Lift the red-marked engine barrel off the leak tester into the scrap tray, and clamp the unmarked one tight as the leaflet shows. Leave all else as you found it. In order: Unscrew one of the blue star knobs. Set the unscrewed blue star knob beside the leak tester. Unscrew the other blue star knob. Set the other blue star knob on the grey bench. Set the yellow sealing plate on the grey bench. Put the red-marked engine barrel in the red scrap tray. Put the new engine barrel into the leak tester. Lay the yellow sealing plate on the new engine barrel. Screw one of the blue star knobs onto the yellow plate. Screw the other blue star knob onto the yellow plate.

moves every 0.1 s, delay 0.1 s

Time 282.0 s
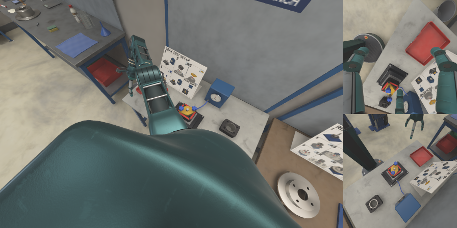C565 R451645369500600500553500585148t500416653i573542653m427542653e482580322

hold
R505502502500503499500t500506500i495497500m505497500
R513505506501507498500t500512500i490494500m510494500
R524509511502512497500t500511500i490494500m510494500
R534513514503517496500t500509500i491495500m509495500
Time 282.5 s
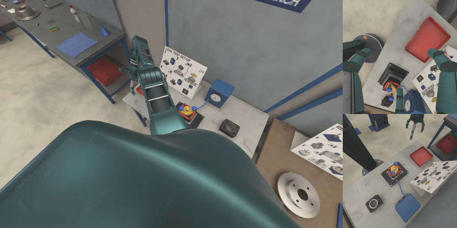C565 R455646371502600501559498581133t500425653i565537653m435537653e483581322

R543515515503522495500t500506500i491495500m509495500
R549516514503526495500t500505500i491495500m509495500
R552516511503528495500t500505500i491495500m509495500
R554516506503529495500t500507500i491495500m509495500
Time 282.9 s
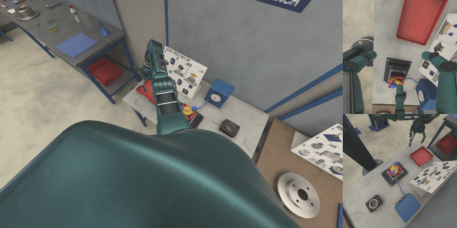C565 R478654378511599503586489550108t500434653i553530653m447530653e496595320

R554515501503530496500t500508500i491495500m509495500
R554514497503530497500t500508500i496498500m504498500
R554513493503531498500t500508500i496498500m504498500
R554512488502533499500t500504500i500500499m500500499
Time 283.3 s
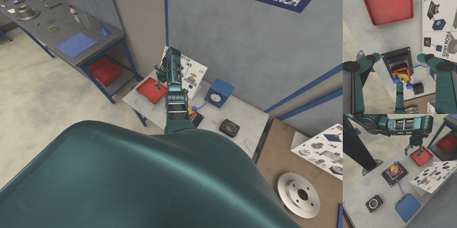C565 R502660377516599500599484505091t500444653i546526653m455526653e509609312

R553511482502534500500t500506500i486492498m514492498
R551510478503536500500t500500499i499499500m501499500
R549508472503537502500t500503499i498499500m502499500
R546506468504538503500t500501500i505503501m495503501
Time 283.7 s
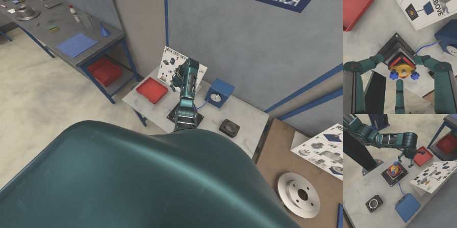C565 R525664367513599495587486452080t500448652i540523652m460523652e520622299

R541504465504538504500i503502500m497502500
R535501465505535506500
R527499470505530506500
R517499477503522504500
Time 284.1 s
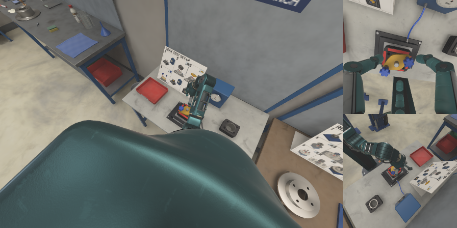C565 R540665353502600499551498414084t500449653i543525652m457525652e524633282

R509499486502513502500
R503499495500505501500
R501500500
hold
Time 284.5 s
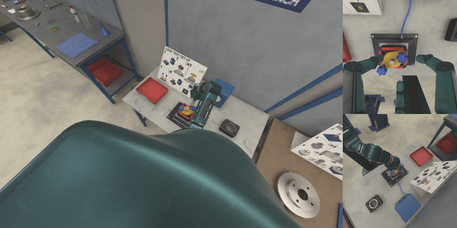C565 R542665349499600500540500408084t500449653i543525652m457525652e524634278

R500500500500500499500
hold
hold
hold
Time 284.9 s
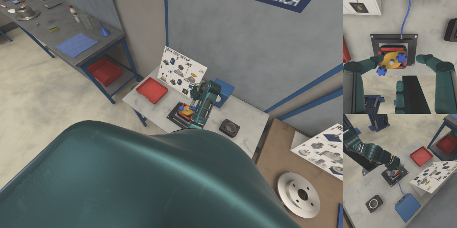C565 R542665349500600500540500408084t500449653i543525652m457525652e524635278

hold
R501511499t500503500i497498500m503498500
R502522497t500509500i492496500m508496500
R502528495t500512500i490494500m510494500
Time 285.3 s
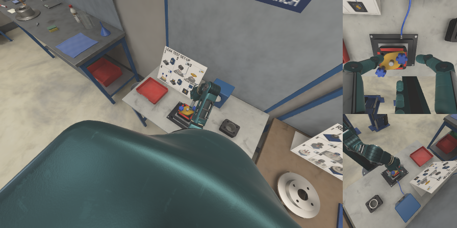C565 R543668348500600500540500408081t500451653i542524652m458524652e524635277

R502529495t500512500i490494500m510494500
R502526497t500512500i490494500m510494500
R501520499t500513500i490494500m510494500
R500511500t500513500i490494500m510494500
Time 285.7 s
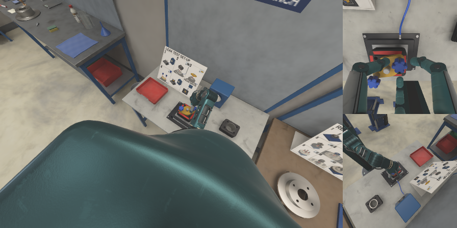C565 R543681347500600500540500408047t500469653i528516653m472516653e522637273

Rt500513500i489494500m511494500
Rt500506500i490494500m510494500
Rt500504498i496498498m504498498
Rt500516491i482490489m517490489
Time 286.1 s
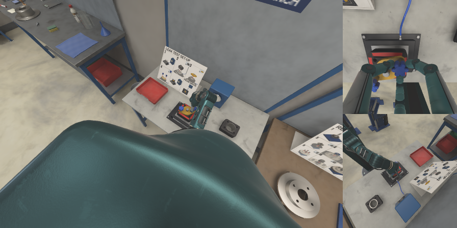C565 R543681347500600500540500408029t500477654i520512653m481511653e522637273

Rt500527484i470483478m529483478
Rt500531481i466480473m533481474
R500499499t500531480i465480471m534480472
hold
R500498499500498500500
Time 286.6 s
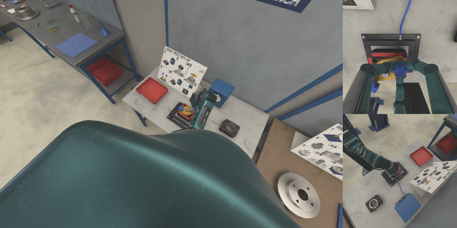C565 R543682347500600500540500408025t500479651i518510651m482510651e522637272

R500498499500485500500t500530481i466480472
R500498499500470500500
R500498499500459500500
R500498499500453500500
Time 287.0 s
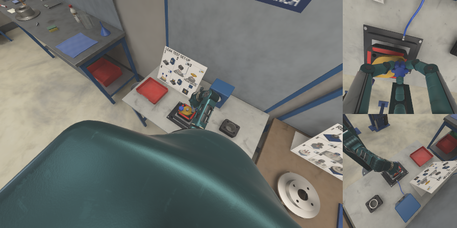C565 R543682347500600500566500425025t500479651i518510651m482510651e524636275

R500498499500457501500
R500498499500466501500
R500498499500481500500t500528483i468481475m531481476
Rt500523488i474484483m525485483
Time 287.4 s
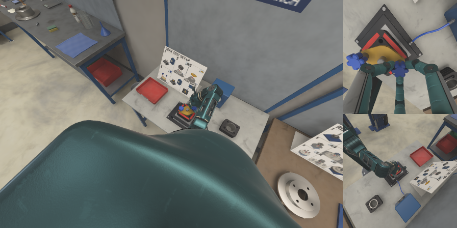C565 R543682347500600500597500474025t500479651i518510651m482510651e529630284

Rt500521489i476485484m524486484
Rt500525486i472483480m527484480
Rt500520489i477486485m523486485
R500498499t500507497i491495496m508495496
R501497499t500499500i501500500m499500500
Rt500499500
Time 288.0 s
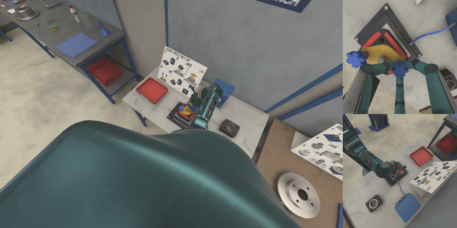C565 R543682347500600500597500475028t500477652i519511651m481511651e530630284

R501498499t500499500i501501500m499501500
Rt500499500i501501500m499501500
Rt500495500i504503500m495503500
Rt500493500i506504500m494503501
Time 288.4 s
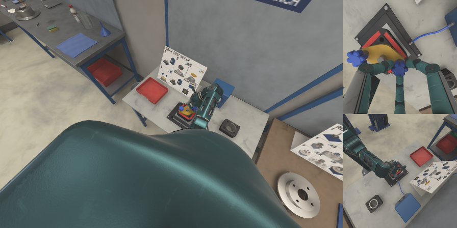C565 R544681347500600500597500474034t500474652i522513652m479512651e530630284

R501500499t500494500m495503501
R504500499t500497500i503502501m497502501
R507500496
R504500486500501500500
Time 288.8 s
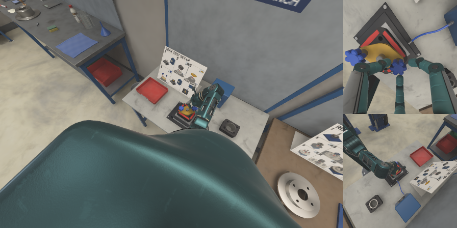C565 R545681346500600500597500474046t500468652i527516652m474515652e531630284

R498500479499502500500t500501500
R491500492499503500500t500503500
R485500512500503500500
R480500522500503500500
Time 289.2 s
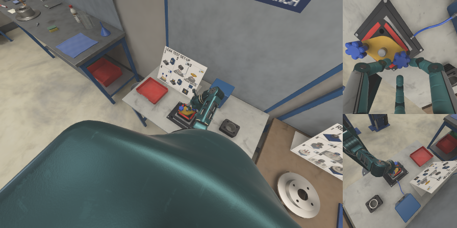C565 R542681344500600500595500470046t500469653i529517653m474515652e528632282

R480500522500503500500
R497500514500503500500i496498499
R518500506500503500500
R529499504501503501500
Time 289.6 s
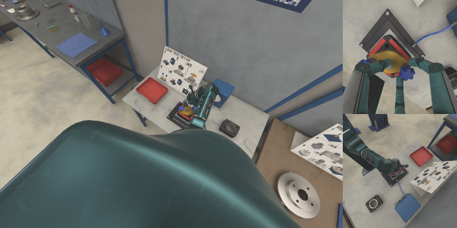C565 R542681349500600499594500466046t500469653i527516653m472516653e530630285

R530499505501503500500
R513500495501503500500
R494501482500502500500
R487500473500502500500
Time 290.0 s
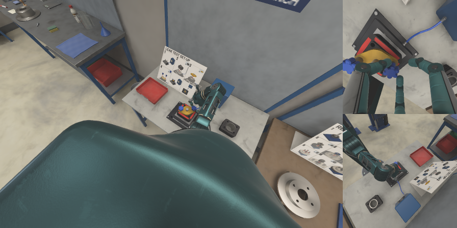C565 R546681347499600501592501462047t500467653i527516652m473516653e530630283

R488500471499503500500t500502499
R489500490499503500500t500503499
R488500514500503500500
R485500525500503500500
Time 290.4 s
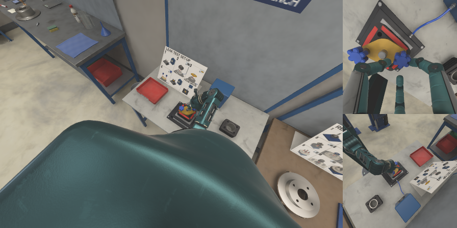C565 R542681345500600500590500457047t500469652i529517653m473515653e527634280

R483501525500502500500
R497500515500502500500
R517499503500503500500
R529498499501503500500
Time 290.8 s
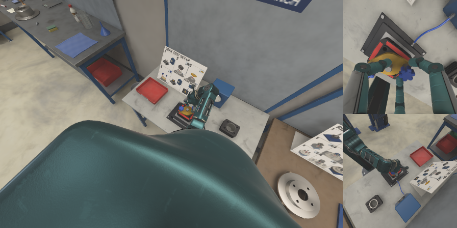C565 R542681349500600499588500453046t500469652i527516652m472516653e529631282

R531499500501503500500
R514500494500503500500
R492501483500503500500
R483501475500503500500
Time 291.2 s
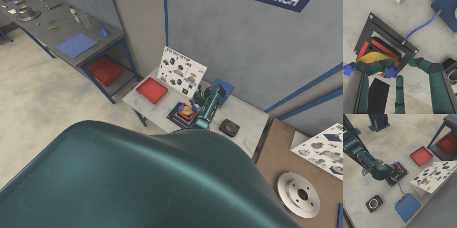C565 R546681347500600501586501449047t500467653i527516652m473516653e528632280

R483501473499503500500t500502500
R487499491499503500500t500503499
R490499515500502500500
R489500527500502500500
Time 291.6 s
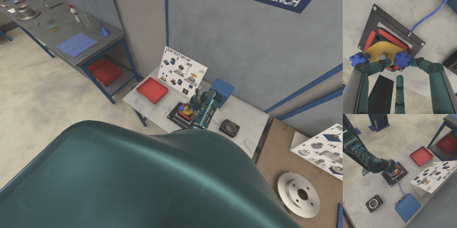C565 R542681345500600500583500445047t500469652i529517653m473515653e526635279

R487501528500503500500
R500501515500503500500
R517499500500503500500
R528498495500503500500
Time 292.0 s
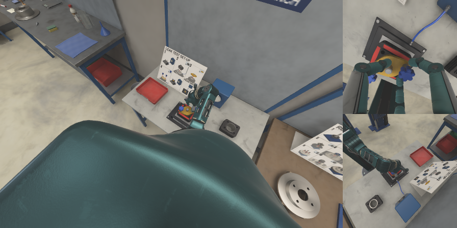C565 R542681350500600499581500441046t500469652i527516652m472516653e528632281

R531499496501503500500
R513500491501502500500
R491501484500502500500
R480501478499503500500
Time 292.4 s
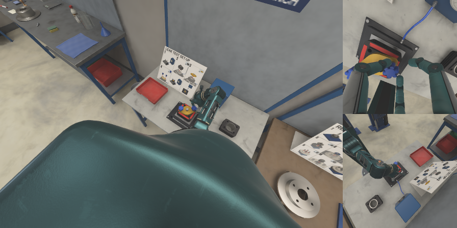C565 R546681347499600501578501438047t500467653i527516652m473516653e527633278

R479501475499503500500t500502500
R486500493500503499500t500503500
R493499516500503500500t500502500
R493500529499503501500
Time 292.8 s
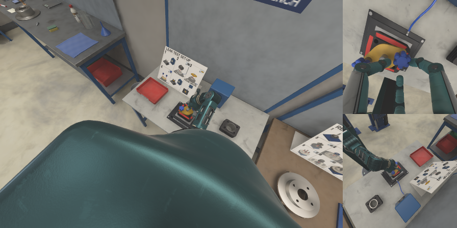C565 R541681345500600500575500434047t500469653i529517653m473515653e525636277

R491501530500502500500
R502501515500502500500
R517499497500503500500t500499500
R527498491501503500500
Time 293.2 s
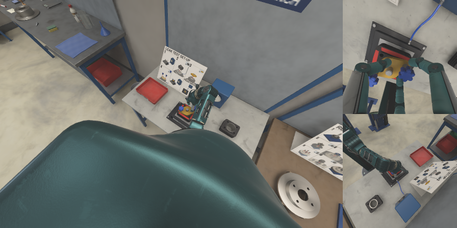C565 R543681350500600499572500431046t500469653i527516652m472516653e527633279

R530498492501503500500
R512499490500503500500
R489501486500503500500
R477501481500503499500
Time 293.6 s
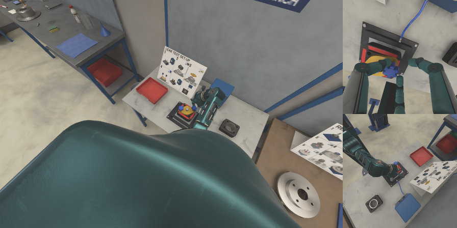C565 R547680347499600501569501428047t500467653i527516652m473516653e527633279

R476501478499502499500t500502499
R485500495499502500500t500504499
R495499517500503501500
R497500529500503501500t500501500
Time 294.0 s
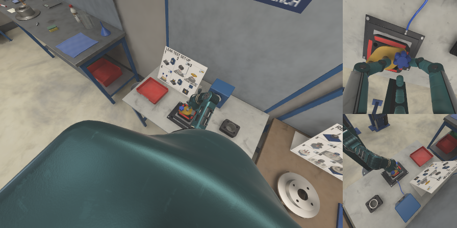C565 R541681345500600500565500424047t500469652i529516653m473515653e524636275

R495501531500503500500
R504501515500503500500
R517500495500502500500
R526498487501503500500
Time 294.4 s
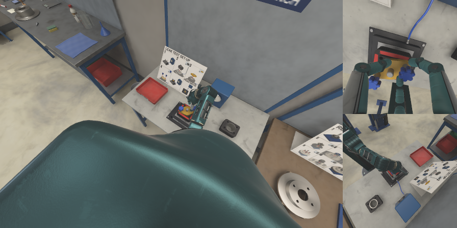C565 R543681350499600499562500421046t500469652i527516652m472516653e526634277

R529498488501503499500
R510500488500503500500
R487501488500503500500
R475501485500503500500
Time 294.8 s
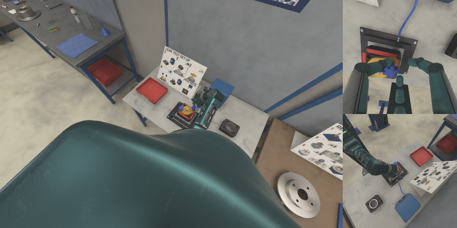C565 R546680346500600501558501418047t500467653i527516652m473516653e524636275

R473501482499502500500
R484500496499502500500
R497499517500503500500
R501500529500503500500
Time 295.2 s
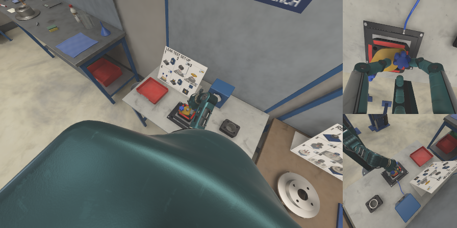C565 R541680346500600500554500416047t500469652i529516653m473515653e523637274

R500500531500502500500
R506501514500502500500
R516500493500503500500
R524499483501503500500
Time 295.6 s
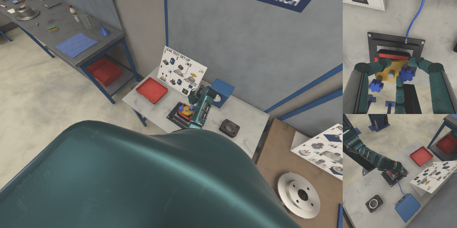C565 R542681351500600499551500414046t500469652i527516653m472516653e524635277

R526499484501503500500
R509500487500503500500
R487501492500506500500
R481501500500521499500
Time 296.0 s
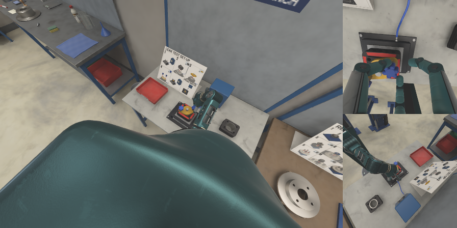C565 R546680346500600501544501410046t500468653i527516652m473516653e522637273

R485502505499533500500t500501500
R492500504500525500500
hold
R502500500
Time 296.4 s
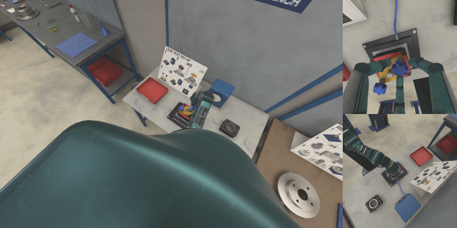C565 R544680347500600500513500401046t500469653i527516652m473515653e521638271

hold
hold
hold
hold
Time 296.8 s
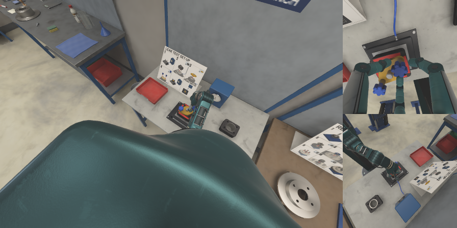C565 R543681347500600500513500401046t500469653i527516652m473515653e520638270

R499500499
hold
hold
hold
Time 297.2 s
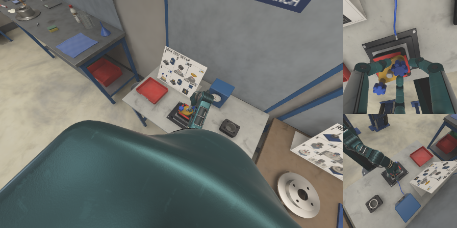C565 R543681347500600500513500401046t500469653i527516652m473515653e520638271

hold
R499499500500507500500t500506500i495497500m505497500
R500499500500512500500t500511500i490494500m510494500
R500500500500508500500t500512500i490494500m510494500
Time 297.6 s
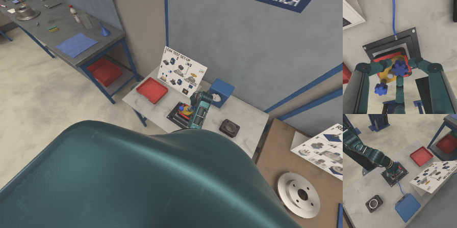C565 R543681347500600500504500400035t500474653i523513653m477513653e519638270

Rt500508497i490494496m510494496
Rt500517490i478487486m521488486
Rt500528482i466480473m532481474
Rt500528483m532481474
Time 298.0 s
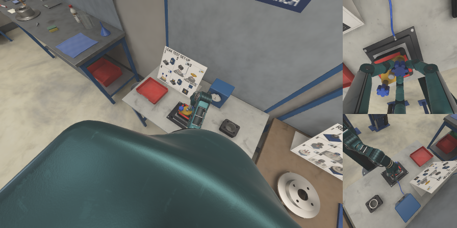C565 R543681347500600500502500400025t500479651i518511651m482510651e519639270

R499499499500498500500t500530481i464479470m535480471
R499498499500488500500t500529482i464479471
R499497499500475500500
R499496499500465500500
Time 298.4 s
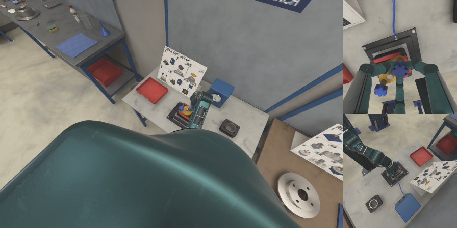C565 R543681347500600500520500402025t500479651i518510651m483510651e520638271

R499495499500459500500
R499494499500456500500
R500494499500457501500
R500497500500464501500
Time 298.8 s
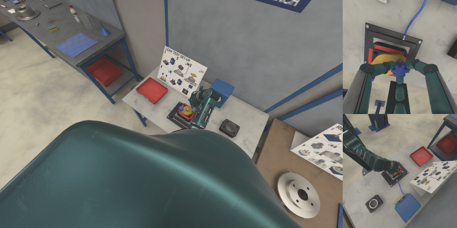C565 R543679347500600500575500434024t500480650i518510651m482510651e526634278

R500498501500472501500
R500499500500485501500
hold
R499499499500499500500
